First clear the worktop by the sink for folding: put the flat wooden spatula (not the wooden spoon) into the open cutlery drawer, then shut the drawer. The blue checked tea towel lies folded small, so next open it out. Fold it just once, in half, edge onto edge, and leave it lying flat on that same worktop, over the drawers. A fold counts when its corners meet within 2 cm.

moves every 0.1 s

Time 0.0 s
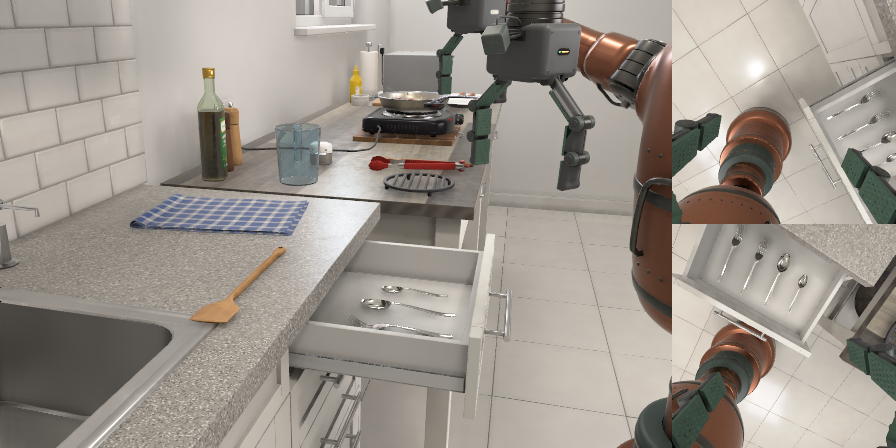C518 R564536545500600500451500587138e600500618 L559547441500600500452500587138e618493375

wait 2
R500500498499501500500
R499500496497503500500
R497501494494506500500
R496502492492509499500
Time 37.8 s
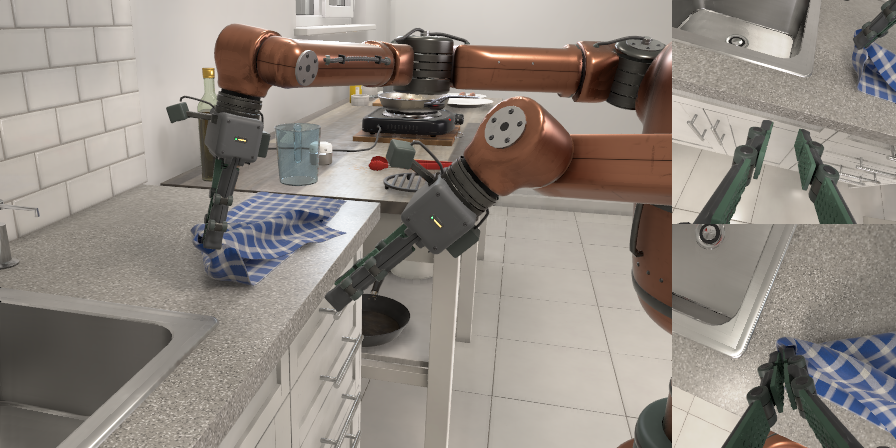C518 R456579468477597491461500592002e539521532 L505577425432571520528500596031e624527362

R506544473502489503500
R503534484501494502500
R501521495
hold
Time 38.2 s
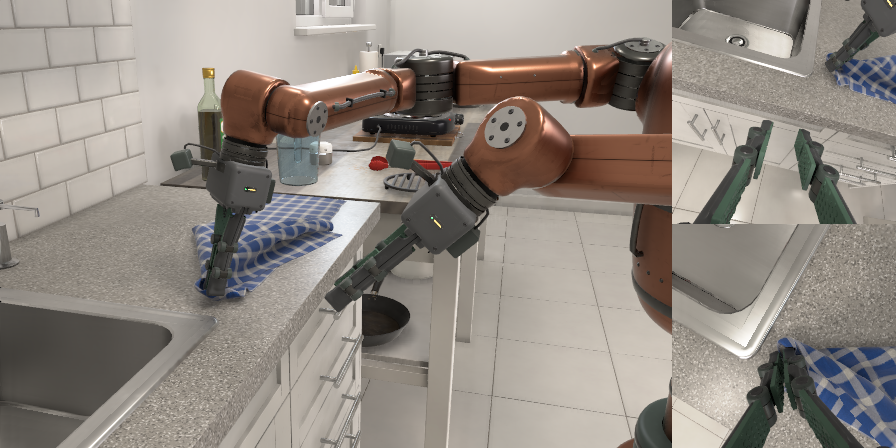C518 R457591461476597490452497588002e540528528 L505578425432571520528500596031e624527362

hold
hold
hold
hold
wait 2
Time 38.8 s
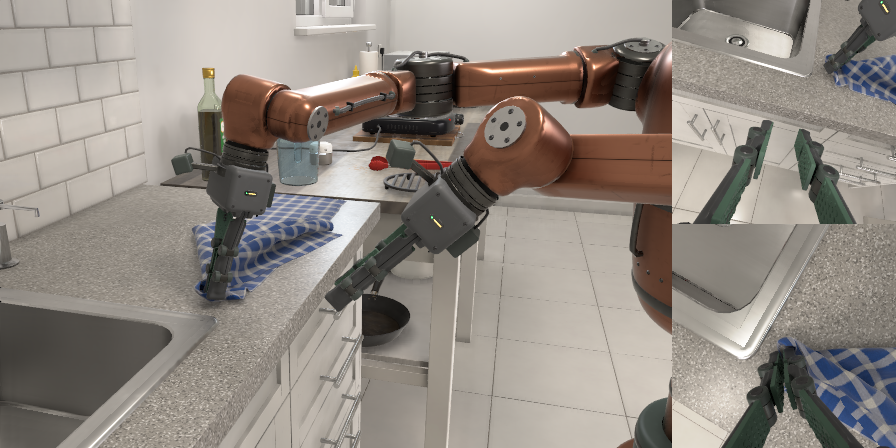C518 R457593461476596490452497588002e540528528 L505578425432571520528500596031e624527362

R502500497500500500515
R504501494500500500527
R506501490
R507501488
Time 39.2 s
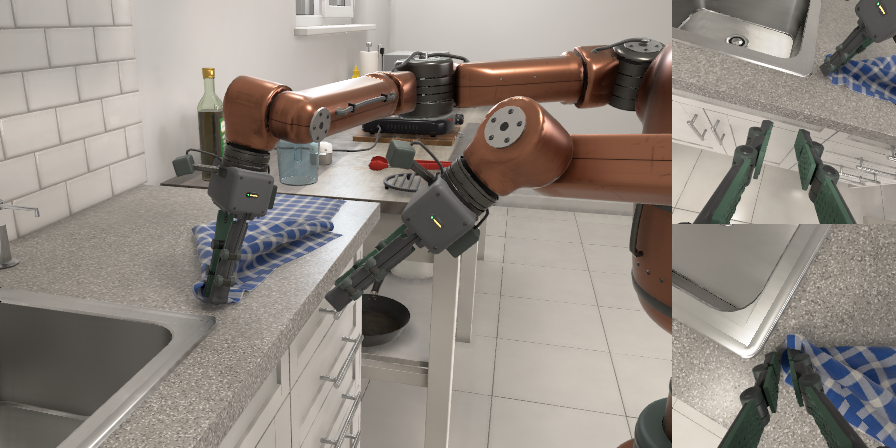C518 R458593460476596490452497588018e540529528 L505578425432571520528500596031e624527362

R509501485e500497493
R511500482
R513500480
R512499479
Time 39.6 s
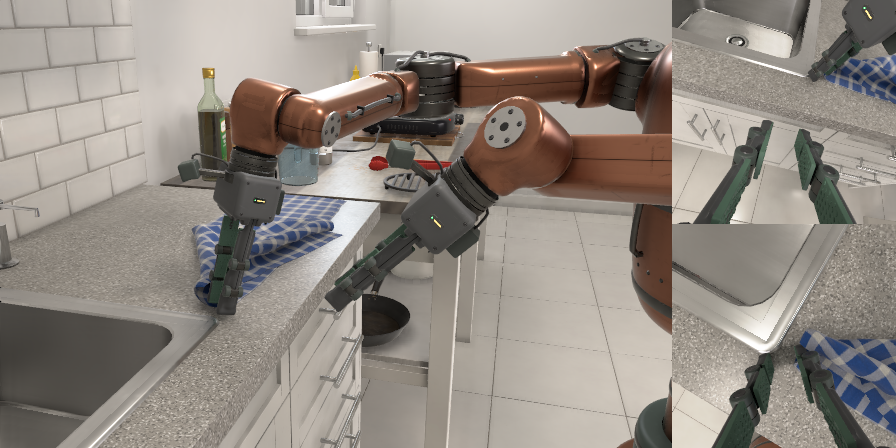C518 R462594454476596490452497588030e540528525 L505578425432571520528500596031e623527362

R511499482
R509494486500500500511
R512477496
R515460505500501500500
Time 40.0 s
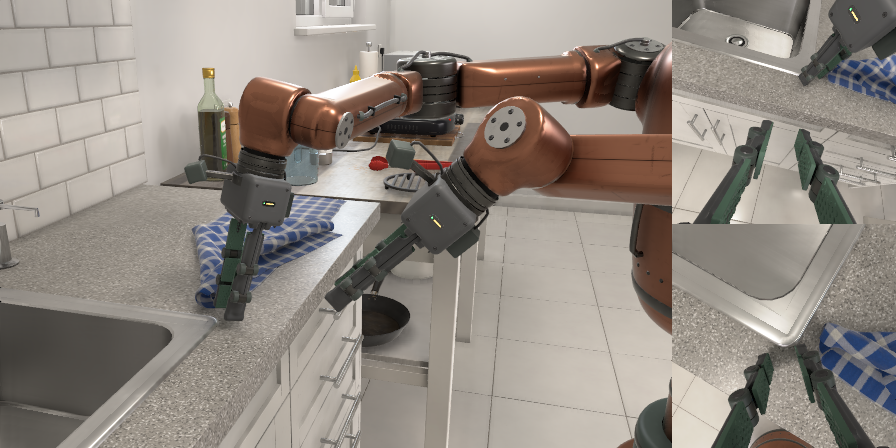C518 R465592448475596490452497588034e540527523 L505578425432571520528500596031e624527362

R515460517499507499500
R514472525498514497500
R512486531498520496500
R511494535498522496500e500493530
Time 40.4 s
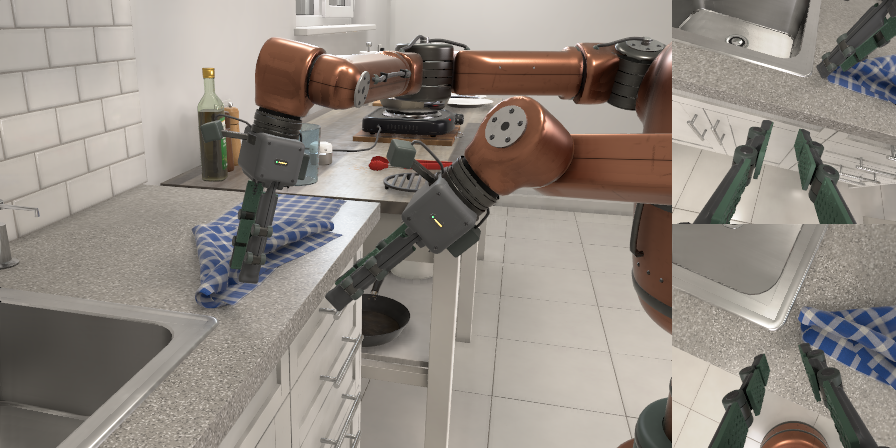C518 R470580456476597492465499593041e539522533 L505577425432571520528500596031e624527362

R511497537498523496500e501493531
R511497538498523496500
R511498538498523495500
R511498537498523496500
